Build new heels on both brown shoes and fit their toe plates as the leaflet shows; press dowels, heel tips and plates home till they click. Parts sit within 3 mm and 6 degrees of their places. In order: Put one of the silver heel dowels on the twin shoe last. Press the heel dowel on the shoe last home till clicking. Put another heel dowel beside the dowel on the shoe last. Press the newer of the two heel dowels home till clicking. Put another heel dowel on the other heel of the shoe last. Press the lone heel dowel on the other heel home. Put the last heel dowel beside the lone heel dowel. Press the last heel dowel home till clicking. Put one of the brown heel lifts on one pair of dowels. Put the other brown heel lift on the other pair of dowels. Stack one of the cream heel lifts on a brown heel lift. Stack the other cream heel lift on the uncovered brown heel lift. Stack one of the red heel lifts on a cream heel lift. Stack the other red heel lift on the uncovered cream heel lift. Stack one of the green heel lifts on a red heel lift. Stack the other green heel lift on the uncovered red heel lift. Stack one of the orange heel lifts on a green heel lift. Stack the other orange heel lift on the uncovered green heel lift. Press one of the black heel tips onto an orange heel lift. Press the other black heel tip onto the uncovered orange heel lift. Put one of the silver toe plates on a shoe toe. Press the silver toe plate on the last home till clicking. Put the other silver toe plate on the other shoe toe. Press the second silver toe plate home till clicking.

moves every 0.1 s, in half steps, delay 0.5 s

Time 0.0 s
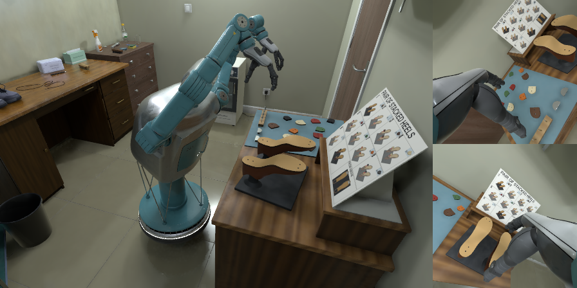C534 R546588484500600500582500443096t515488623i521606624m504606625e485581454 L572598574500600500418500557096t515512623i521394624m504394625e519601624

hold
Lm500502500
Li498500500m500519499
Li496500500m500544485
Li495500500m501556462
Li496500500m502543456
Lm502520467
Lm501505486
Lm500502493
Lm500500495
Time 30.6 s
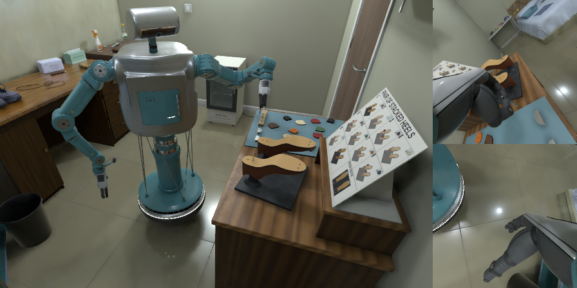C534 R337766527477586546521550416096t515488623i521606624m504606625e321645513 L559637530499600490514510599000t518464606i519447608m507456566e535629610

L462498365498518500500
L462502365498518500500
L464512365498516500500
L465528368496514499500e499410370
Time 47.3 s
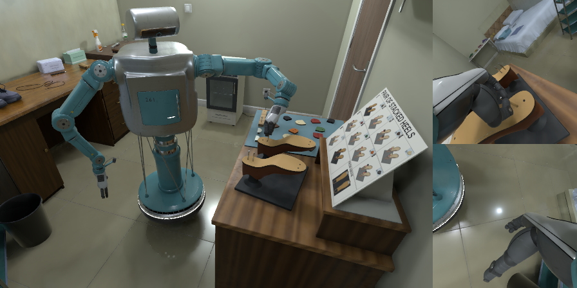C534 R337767527477586546521550416096t515488623i521606624m504606625e321645513 L561648482495599491549510587000t517463606i519447607m506456566e564600575

Lt501495498i501505498
L500504500t500499499i500502499m500500501
L500500500t500501500i500499500
L500498500t500502500i500498500
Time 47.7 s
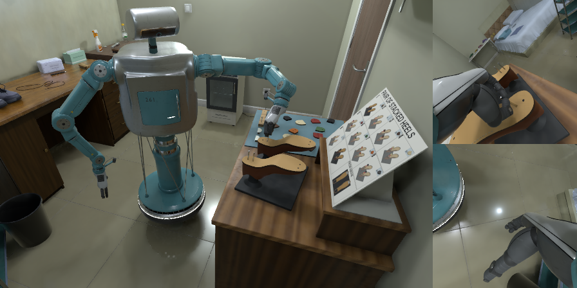C534 R337767527477586546521550416096t515488623i521606624m504606625e321645513 L561649482495599491549510587000t517463606i519447608m506456565e564601576

L500494500t500502500i499497500
L500480500t500503500i499497500
L500464502t500505501i499494500m500500502
L505466507502500498500t500503501i499494500m500501505
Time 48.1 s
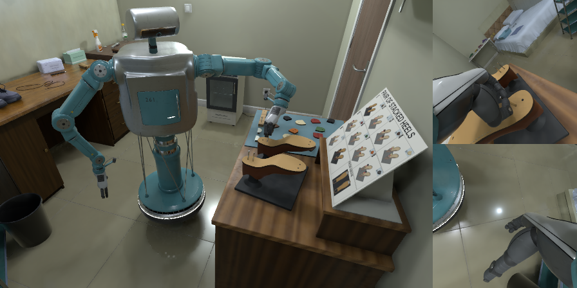C534 R337767527477586546521550416096t515488623i521606624m504606625e321645513 L561649482495599491549510587000t517463605i519448608m506456563e563601576

L510480514t501501501m500501504
L511494516502500498500m500500502
L509504516502500500500m500500502
L506514511m500500502
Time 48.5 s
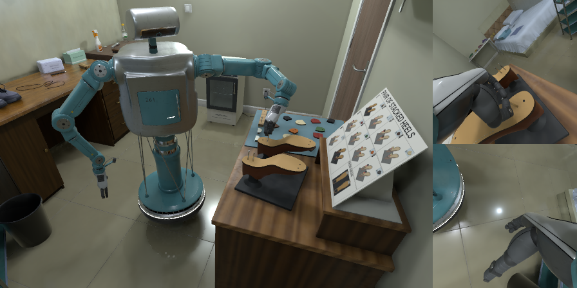C534 R337766527477586546521550416096t515488623i521606624m504606625e321645513 L561647483495599491549510587001t517465605i519444608m506455564e563601576

L501522504
L500528500m500500502
L498530498m500500502e503490496
L500534500m500500502
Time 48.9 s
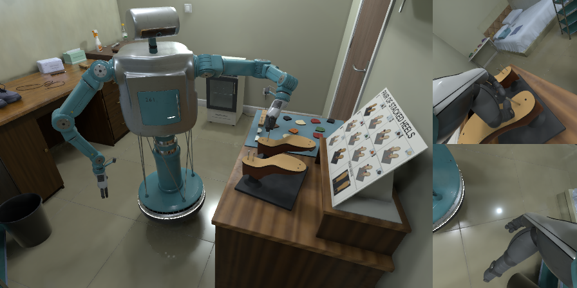C534 R337766527477586546521550416096t515488623i521606624m504606625e321645513 L563643485496600492549508587005t518467607i518439608m506456568e563602577

L502538502504502499500m500500502
L502532502i499497505m500500502
Li499496507m500500502
L504516509i498494508
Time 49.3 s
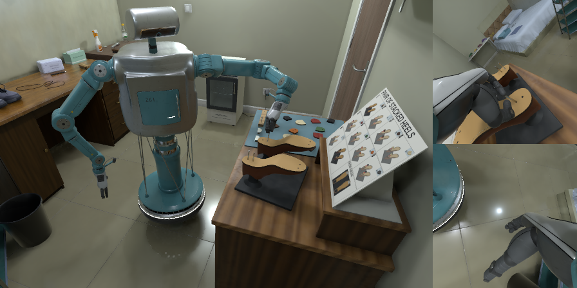C534 R337767527477586546521550416096t515488623i521606624m504606625e321645513 L563646486496600492549509587004t518467607i518440606m506457571e563603578

L508502514
L506492511i498493507
L503482507i499495505
L502484502
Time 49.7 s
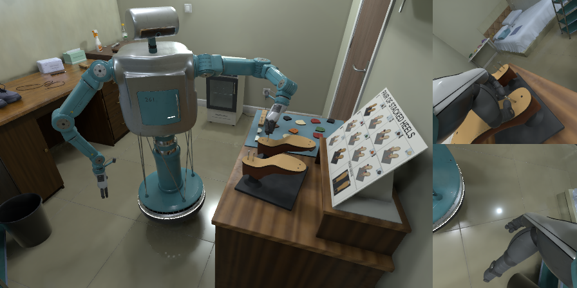C534 R337767527477586546521550416096t515488623i521606624m504606625e321645513 L563648485496600491550510586003t518467607i519442603m506457573e563601577

Li500501499
Li501504496
L500500498
hold
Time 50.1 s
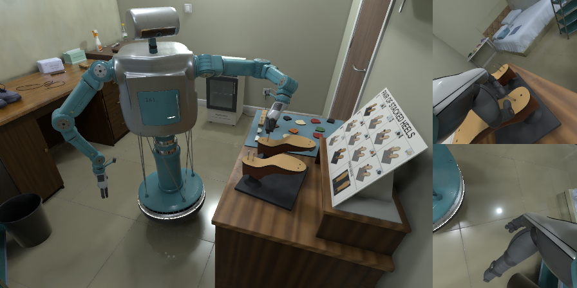C534 R337767527477586546521550416096t515488623i521606624m504606625e321645513 L564646487496600493550508586006t518467607i517436611m506457574e563602578

L500496500i500501499
L500492500
L501482518500496500500
L505470552500492500500
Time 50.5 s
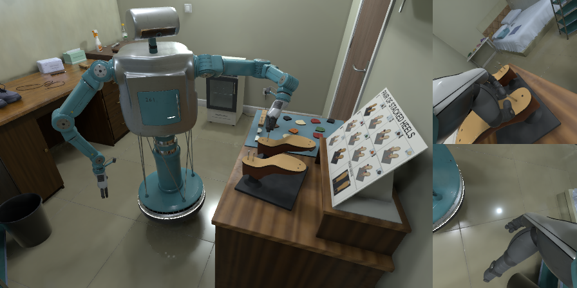C534 R337766527477586546521550416096t515488623i521606624m504606625e321645513 L564644487496600493550508586006t518467607i518437610m506457574e563602578

L508474587500486500500
L510494610500480500500e449568588
L511516620500474500500e433566598
L510534622500470502500e422560595
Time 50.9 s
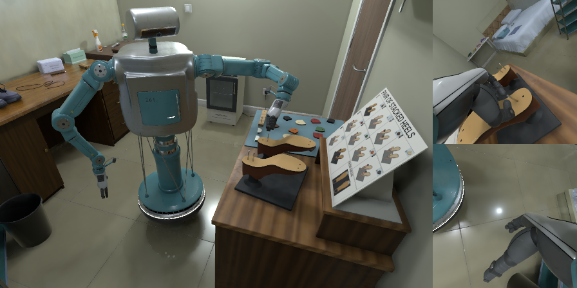C534 R337766527477586546521550416096t515488623i521606624m504606625e321645513 L564643487496600493550508587005t518467607i518438608m506457574e563602578

L510544622500468502500e410556591
L511548620500466500500e404548580
L511548618500466500500e397540573
L511550618500466500500e400530559
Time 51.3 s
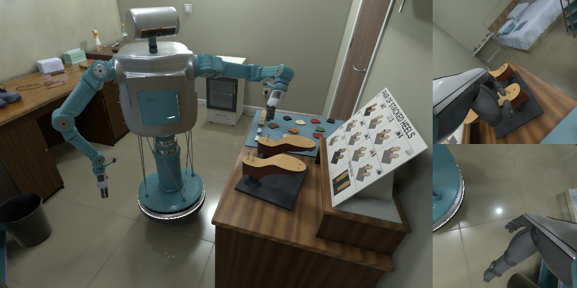C534 R337766527477586546521550416096t515488623i521606624m504606625e321645513 L566640505497600492539508592005t518467607i518438608m506457574e557612591

L511550618500468500500e399524551
L511548616500470500500
L511548616500472502500
L511550618500474502500
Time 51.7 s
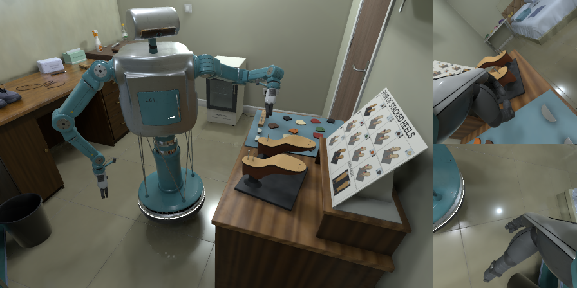C534 R337766527477586546521550416096t515488623i521606624m504606625e321645513 L568648530499600490516510598005t518467607i518438608m506457574e538625610

L510544601502480500500
L507532574502488500500
L504518543502494500500
hold
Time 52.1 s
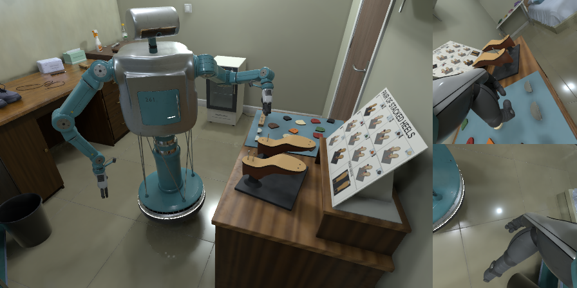C534 R337766527477586546521550416096t515488623i521606624m504606625e321645513 L571658555501599489494511599005t518467607i518438608m506457574e517630621

hold
L500500498500500500500
L500500500
hold
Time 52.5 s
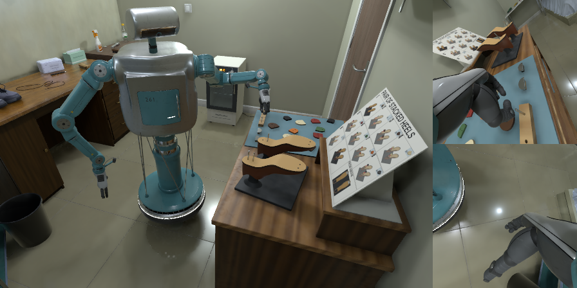C534 R337766527477586546521550416096t515488623i521606624m504606625e321645513 L573666573502599489481511598005t518467607i518438608m506457574e505632624

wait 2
L500516500
L500532500
L500542500
L500542500
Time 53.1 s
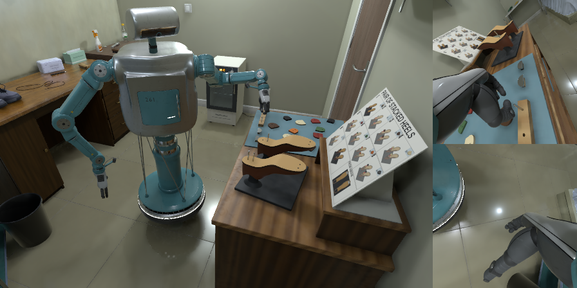C534 R337766527477586546521550416096t515488623i521606624m504606625e321645513 L573667575502599490481511598005t518467607i518438608m506457574e504632625

L500534500
L500524500
L500512500
hold
